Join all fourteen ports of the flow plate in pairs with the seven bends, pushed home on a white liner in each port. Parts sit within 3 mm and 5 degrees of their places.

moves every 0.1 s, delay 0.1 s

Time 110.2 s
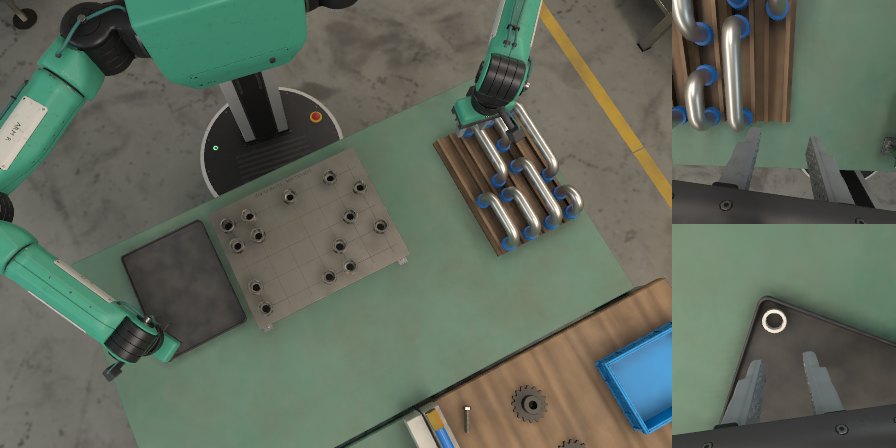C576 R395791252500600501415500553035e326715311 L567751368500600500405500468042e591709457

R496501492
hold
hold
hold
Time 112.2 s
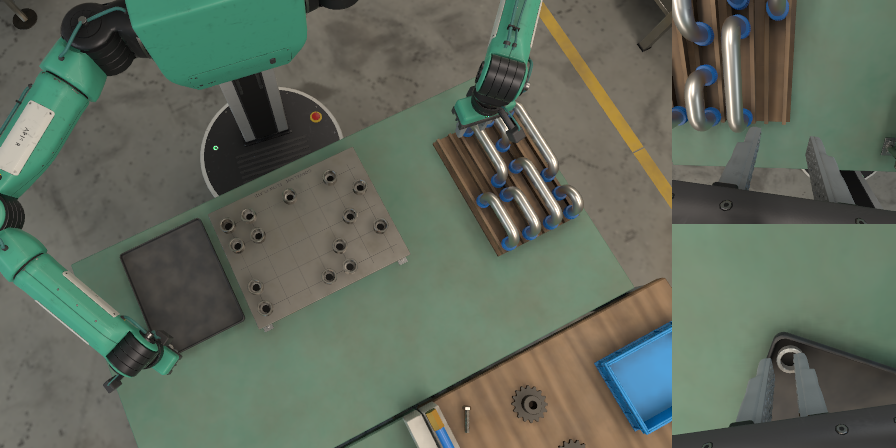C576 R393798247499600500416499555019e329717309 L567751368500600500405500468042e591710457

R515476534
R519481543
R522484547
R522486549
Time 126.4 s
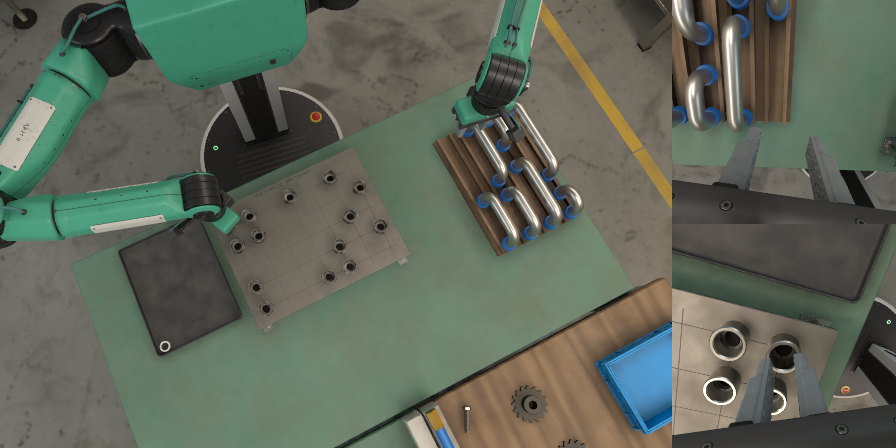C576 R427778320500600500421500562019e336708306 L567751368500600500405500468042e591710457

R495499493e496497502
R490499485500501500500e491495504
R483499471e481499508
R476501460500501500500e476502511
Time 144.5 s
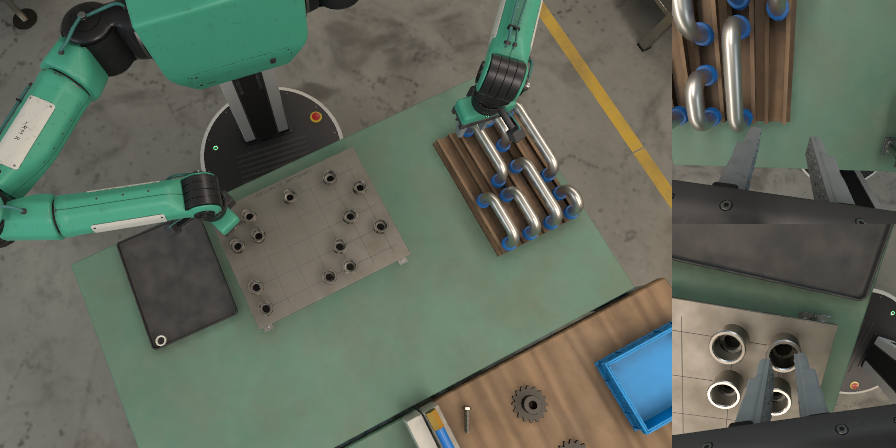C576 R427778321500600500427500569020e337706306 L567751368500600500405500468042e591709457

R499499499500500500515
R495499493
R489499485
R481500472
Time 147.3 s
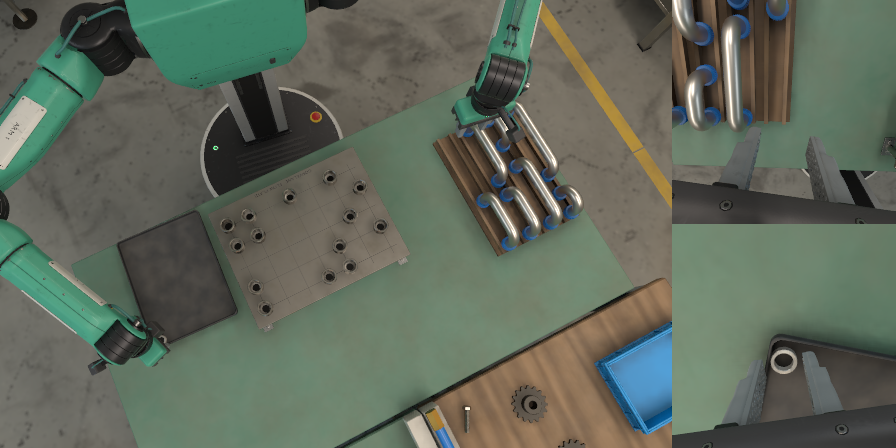C576 R387798252500600500427500569035e322716313 L567751368500600500405500468042e591709457

R500505501
R499505501500500500485
hold
hold
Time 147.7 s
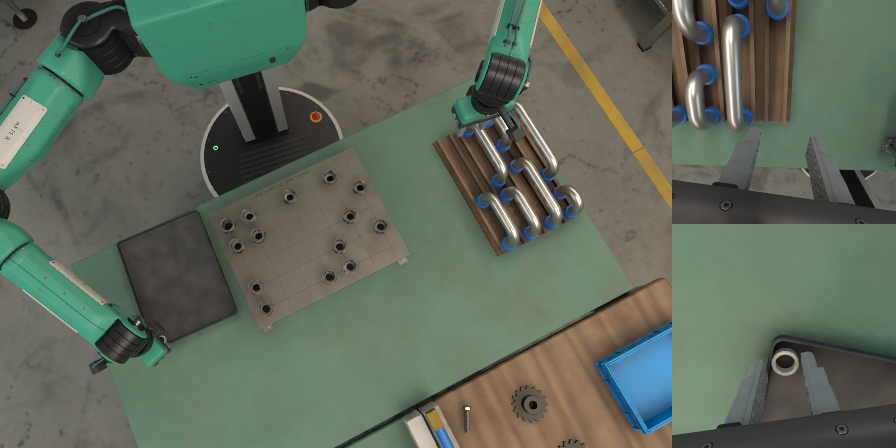C576 R387799252500600499427501569021e322717313 L567751368500600500405500468042e591709457

hold
R498504502
R499497503
R500488505
R506478513
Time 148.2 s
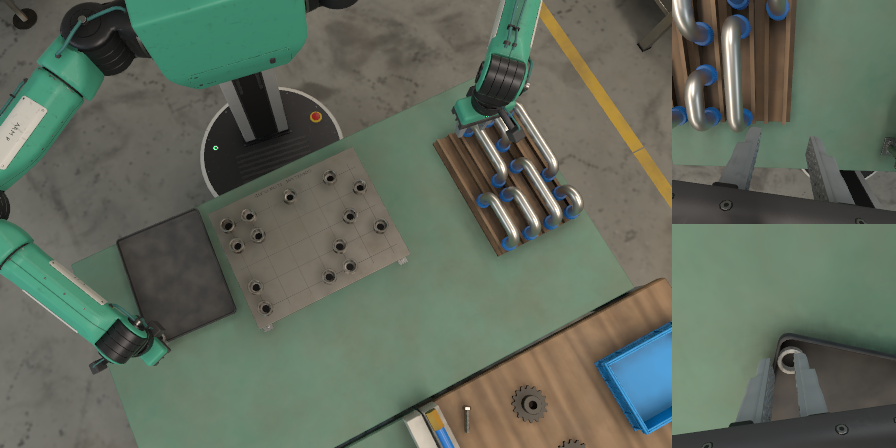C576 R387798253500600500427500569019e322717313 L567751368500600500405500468042e591709457

R513474524
R520477535e496488502
R525481541e499489501
R526485544e501492500 Le499498498
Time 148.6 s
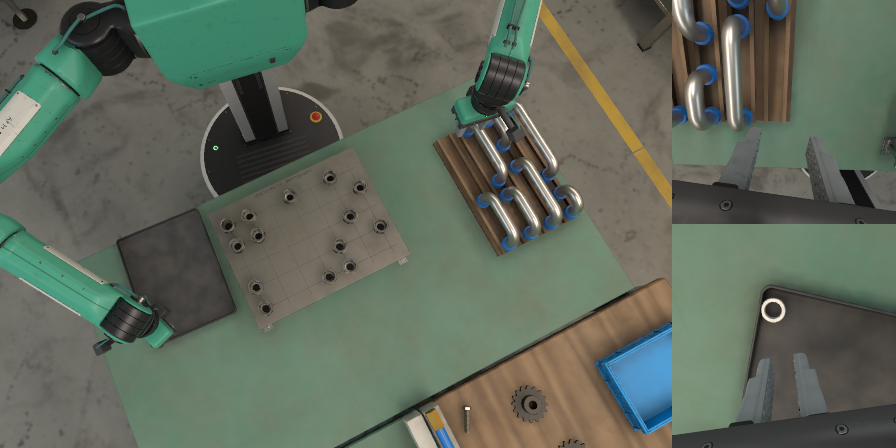C576 R394788264500600499427500569019e319712315 L567750368500600500405500468042e591709457

R526486545
R526485546
R526484546
R526486546
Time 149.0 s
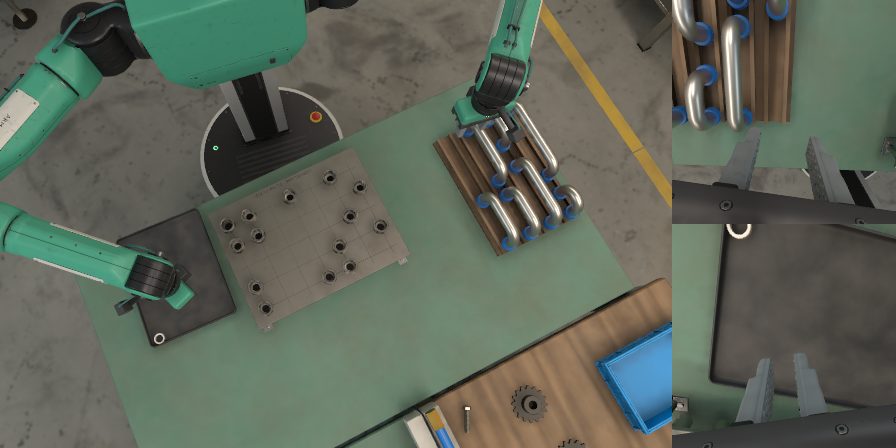C576 R406782284500600499427500569019e319709315 L567751368500600500405500468042e591709457

R527486545
R527486545e517491490
R527487546
R526493545
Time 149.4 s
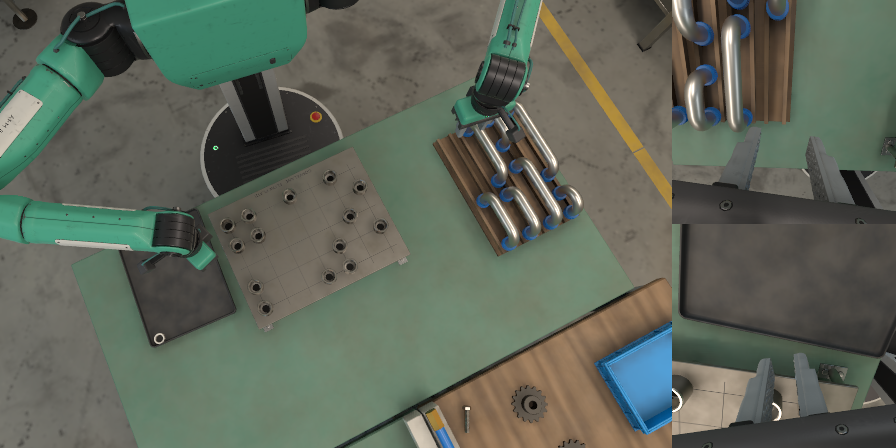C576 R417776304500600500427500569019e325706312 L567751368500600500405500468042e591709457

R524499542
R517506531
R509509517
R503506508
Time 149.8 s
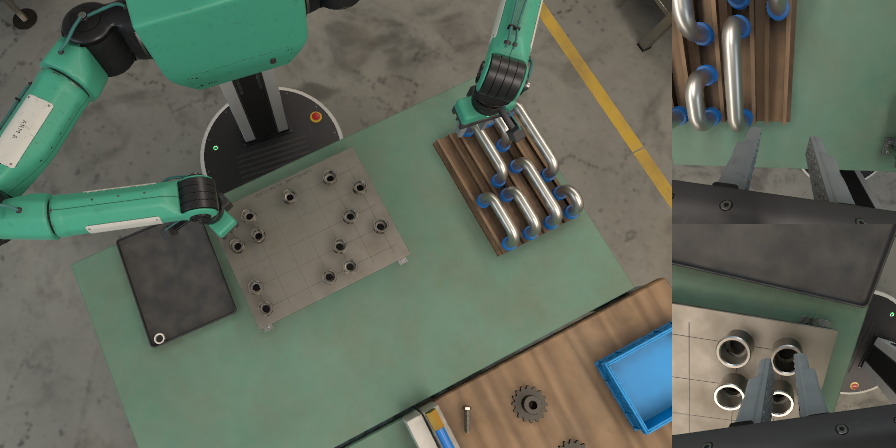C576 R427777319499600500427500569019e335706307 L567751368500600500405500468042e591709457

hold
hold
hold
R495499493500500500516
R489499484
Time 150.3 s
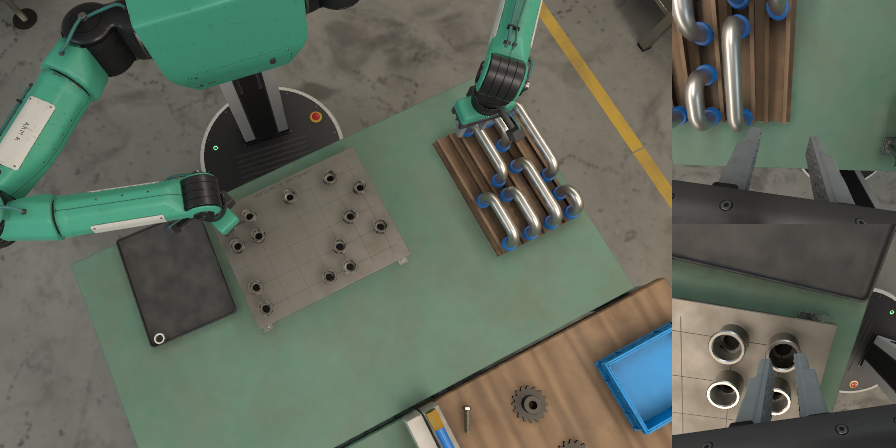C576 R427778321500600500427500569019e337707306 L567751368500600500405500468042e591709457

R481500473
R474502463e474499512
R470505457
R470508455
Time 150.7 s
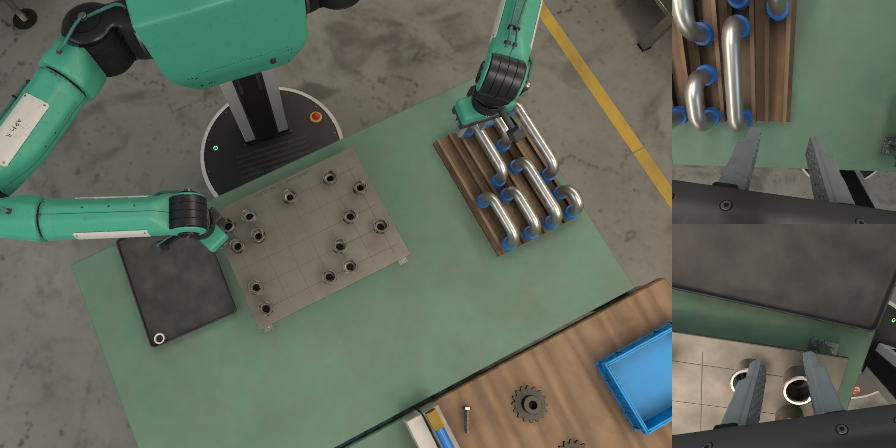C576 R420778309500600501427499569035e329707310 L567751368500600500405500468042e591709457

R471511455
R471511455
R471511456
R471511456e494504504
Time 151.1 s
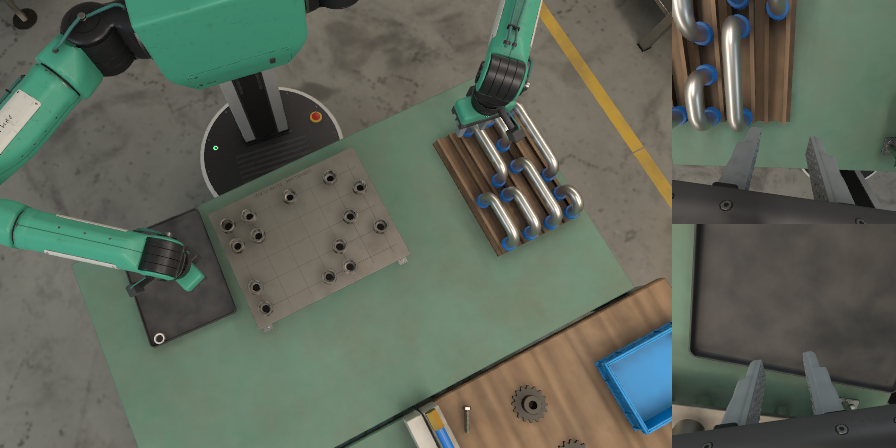C576 R408783288500600501427499569035e320709314 L567751368500600500405500468042e591709457

R471511456e497501502
R471511456
R472511457
R473510460
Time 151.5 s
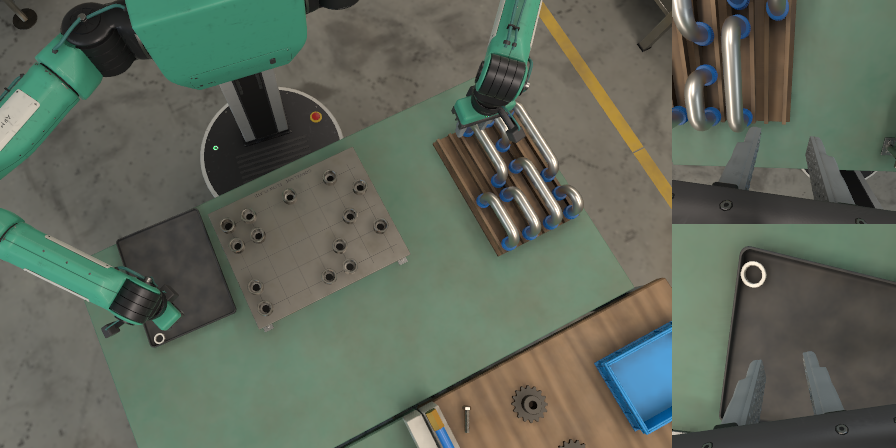C576 R395788269500600501427500569035e318711316 L567751368500600500405500468042e591709457

R480507469
R488504481
R495501492
hold
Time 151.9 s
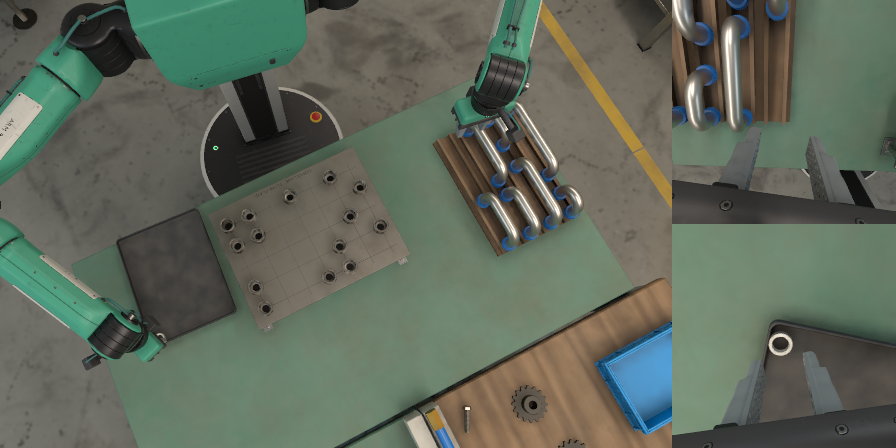C576 R387792254500600500427500569035e319713315 L567751368500600500405500468042e591709457

R500499501
hold
R499501500
R499508500
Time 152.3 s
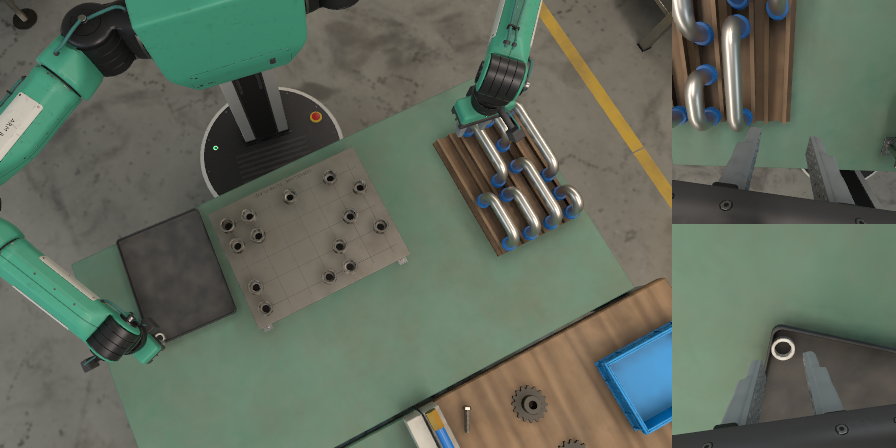C576 R386792254500600500427500569035e319713315 L567751368500600500405500468042e591709457

R499514500
R499515501
R500511501
R500508501
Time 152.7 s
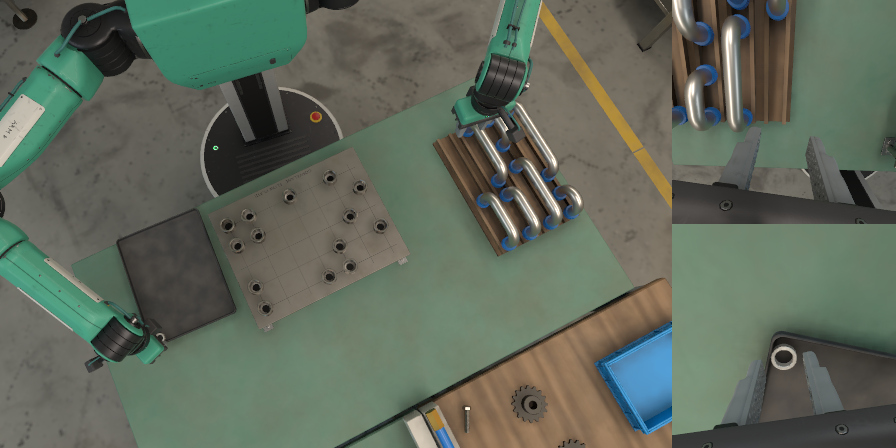C576 R386797254500600500427500569035e320715314 L567751368500600500405500468042e591709457

R499507501
R499505501
R499505501501500500484
hold
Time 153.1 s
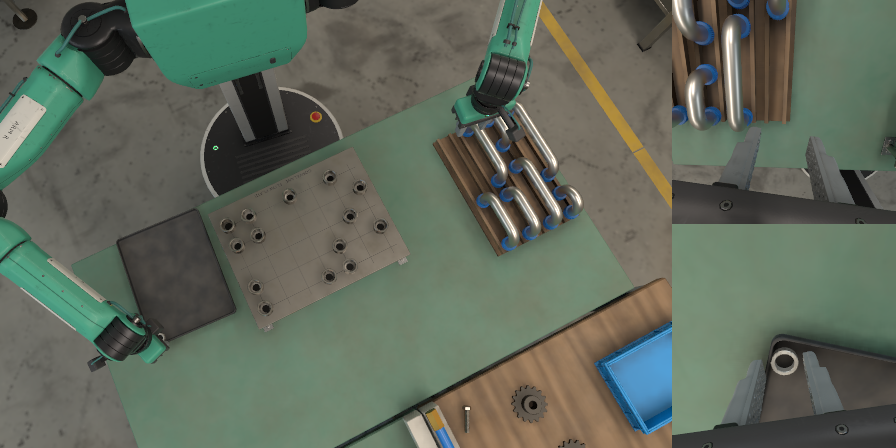C576 R386799254500600499427500569035e321716314 L567751368500600500405500468042e591709457

R498505501
hold
R497504502
R498497502
R500489505
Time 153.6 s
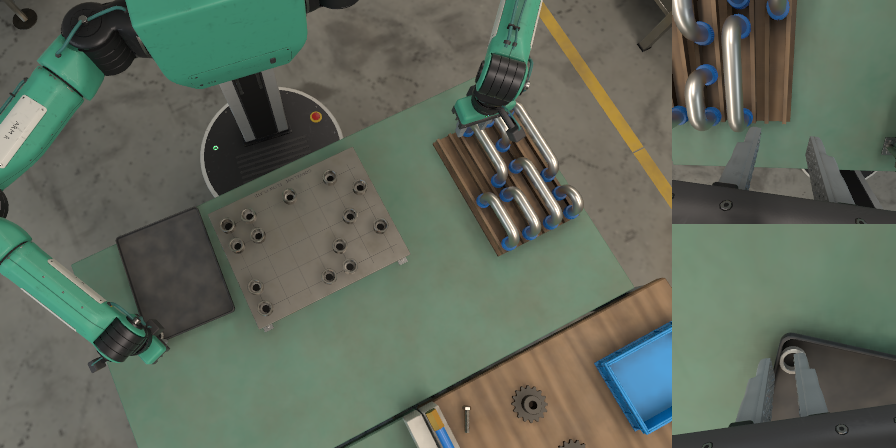C576 R387799253501600500427500569019e321717314 L567751368500600500405500468042e591709457

R506478513
R512474523e494485503
R520477534
R525482541500500500500
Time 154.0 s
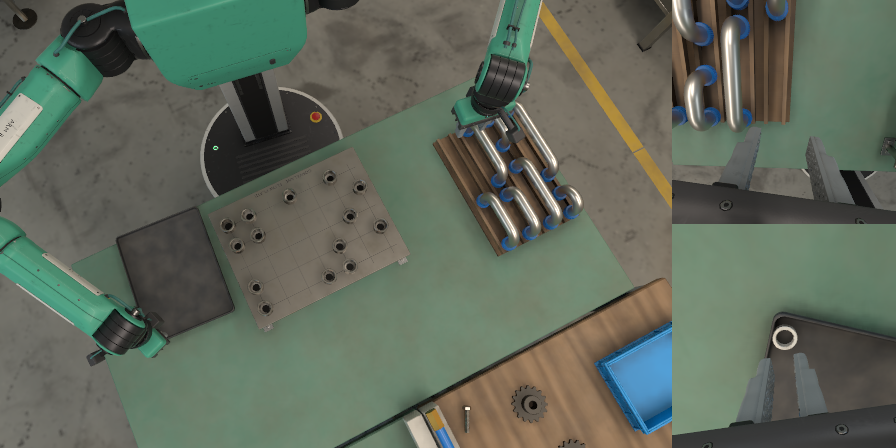C576 R389792259500600500427500569019e319713315 L567751368500600500405500468042e591709457

R527485544
R527485544500500500500
R527485544
R527485545
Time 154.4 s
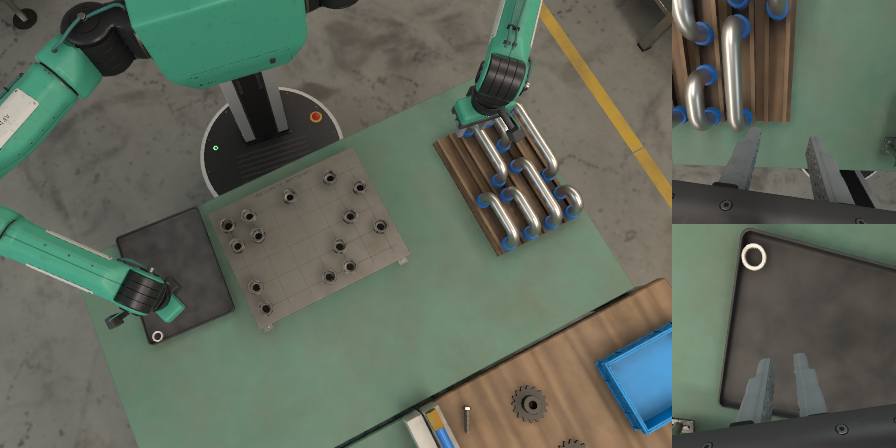C576 R401785277500600500427500569019e318710316 L567751368500600500405500468042e591709457

R527485545
R528485545e517491490
R528486545 Le502503497
R527488544
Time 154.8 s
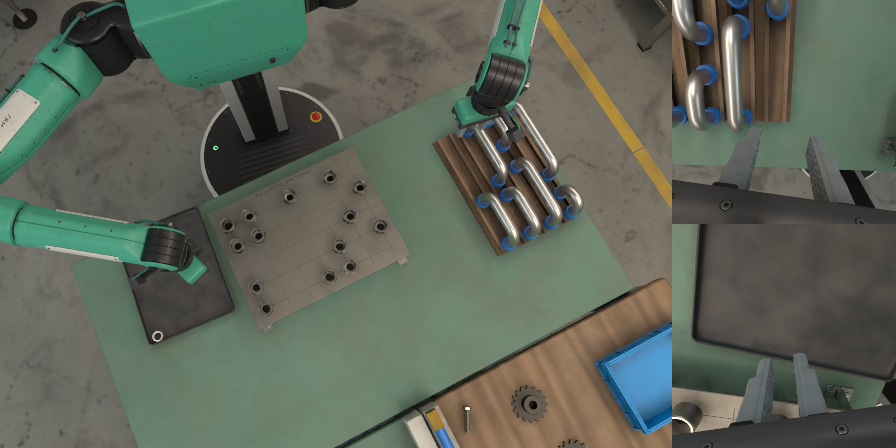C576 R413778297500600500427500569019e323707313 L567751368500600500405500468042e591708457

R526493544
R524499541
R517506530e523500490
R510509517
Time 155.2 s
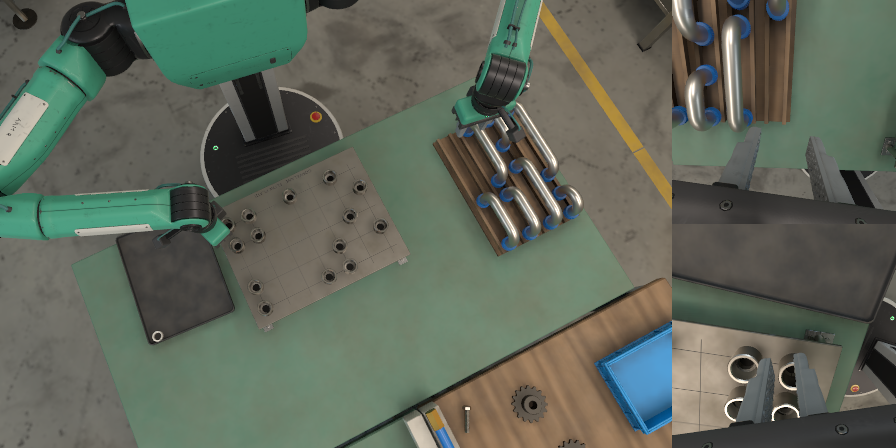C576 R424775316500600500427500568019e333706308 L567751368500600500405500468042e591709457

R503506508
hold
hold
R499499500
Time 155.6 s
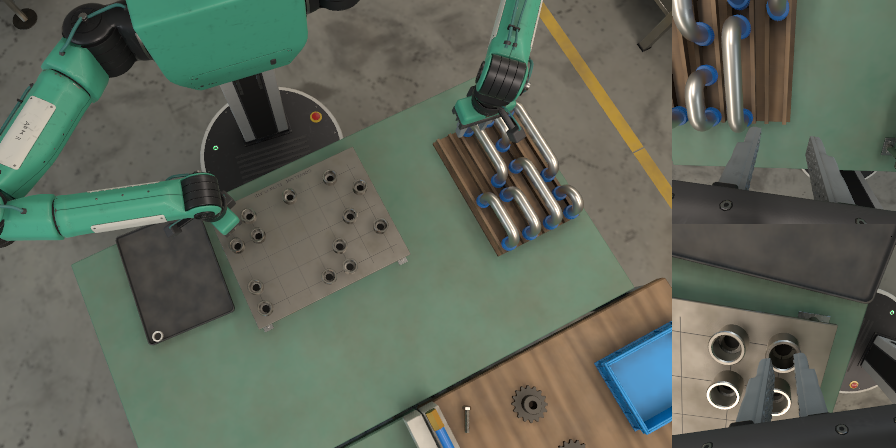C576 R427778321500600500427499569019e337706306 L567751368500600500405500468042e591710456

R499499499499500500516
R495499494
R489499486500501500500
R481499473
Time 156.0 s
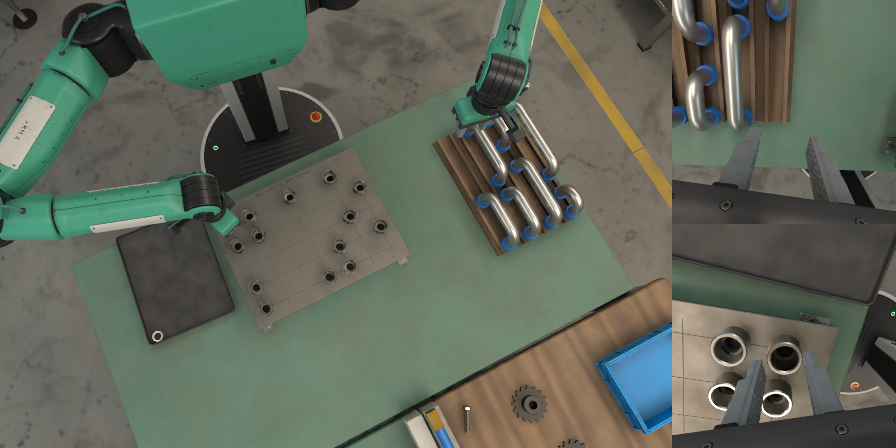C576 R427778319500600500427500568035e336706306 L567751368500600500405500468042e591710456

R473501463500501500500
R470505458500502500500
R469509456500502500500
R470511456500502500500e483504510
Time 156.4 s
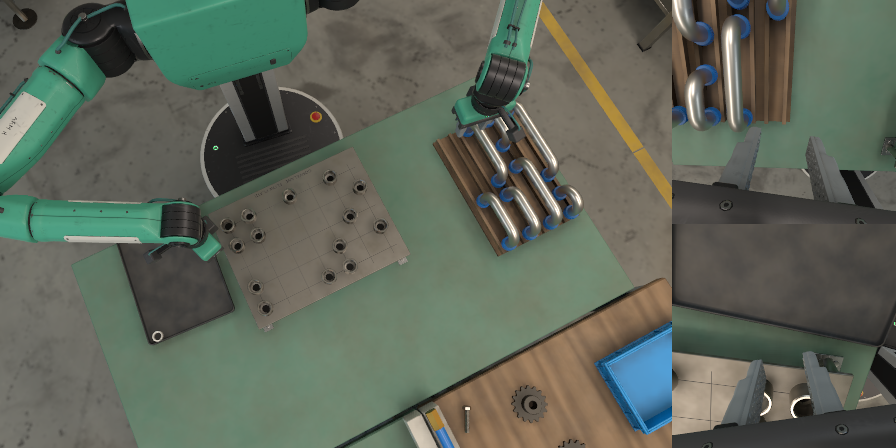C576 R417779304500600500429500570035e326708311 L567751368500600500405500468042e591710456

R470511457500502500500e485503509
R470511457e489505507
R470512457499502500500e492505505
R470511456499502500500
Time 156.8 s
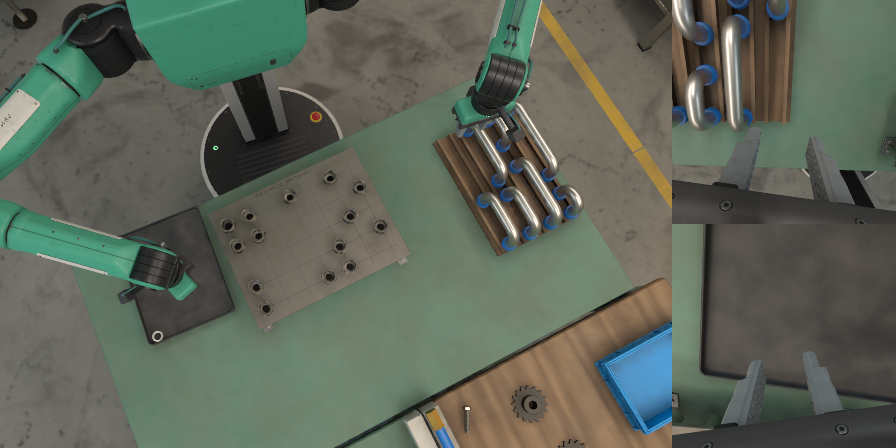C576 R404784284500600501430499572035e318710315 L567751368500600500405500468042e591711456

R470511456499502500500
R471511458
R474510461500502500500
R480507471
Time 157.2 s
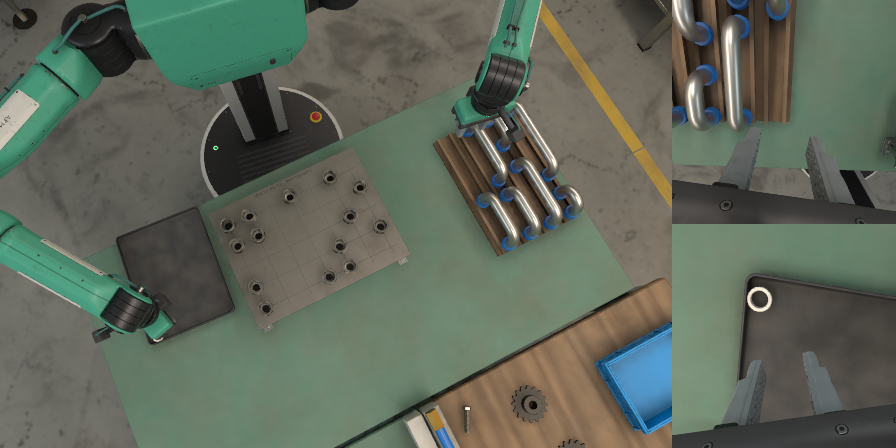C576 R391789265500600500432500574035e317712316 L567751368500600500405500468042e591710457

R488504481
R494501491
hold
hold
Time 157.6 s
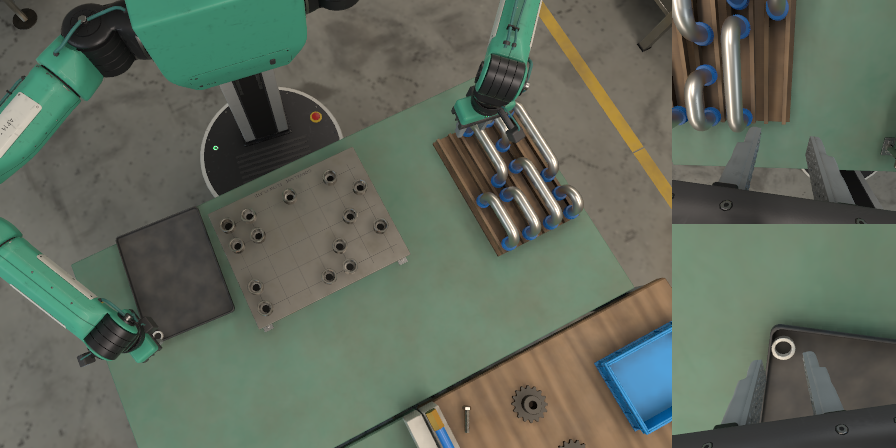C576 R385792255500600501433499575035e318714316 L567751368500600500405500468042e591710457

R500499501499500500500
hold
R500501501
R500508501
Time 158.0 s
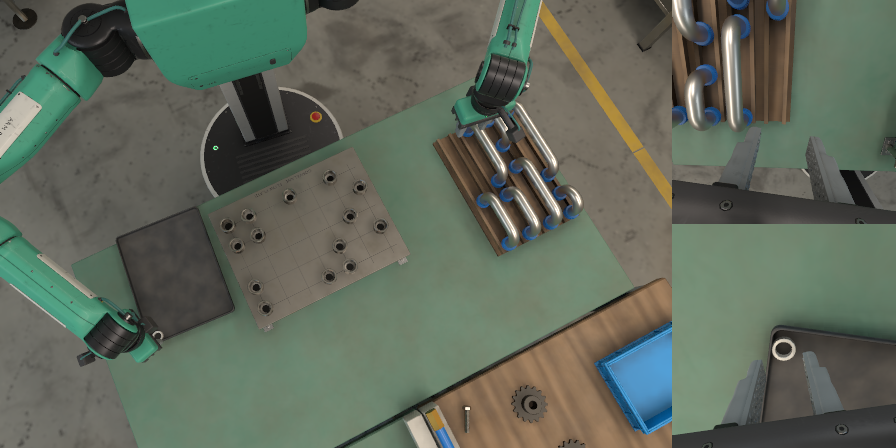C576 R385792255500600500433500575035e318714316 L567751368500600500405500468042e591710457

R499514500
R499514500
R499511501
R500509501
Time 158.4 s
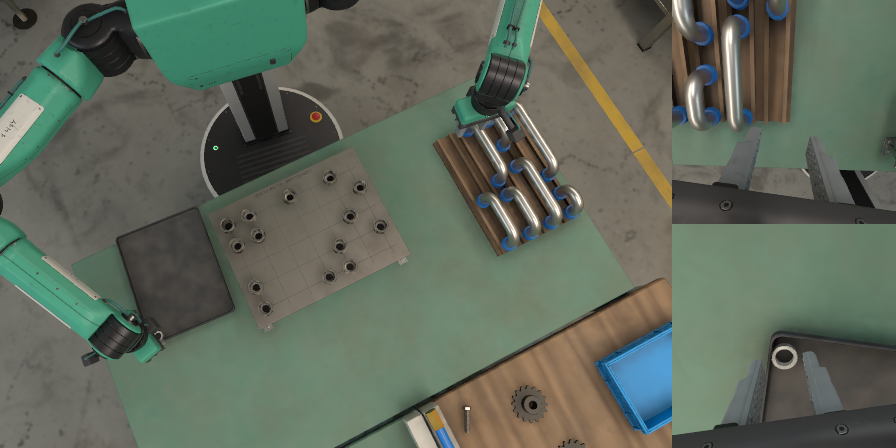C576 R385797255500600500433500575035e319716315 L567751368500600500405500468042e591710457

R500507501
R499505501
R499505501500500500485
hold
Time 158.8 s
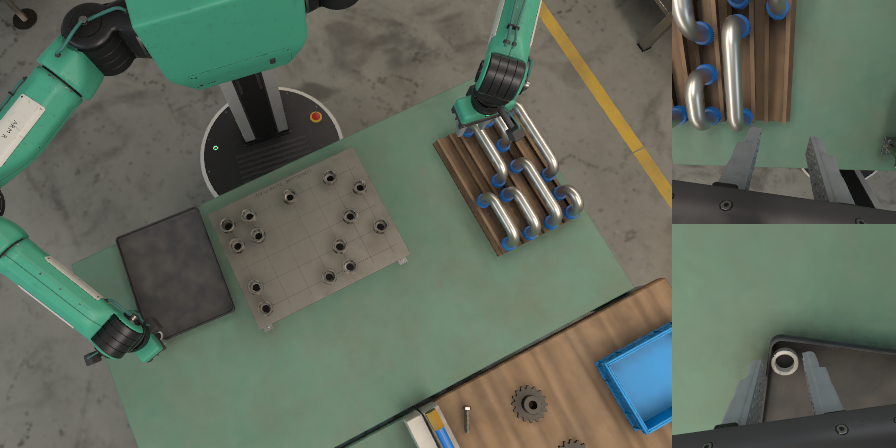C576 R385799255500600499434501575035e319717315 L567751368500600500405500468042e591710456

hold
R499505501501500501500
hold
hold
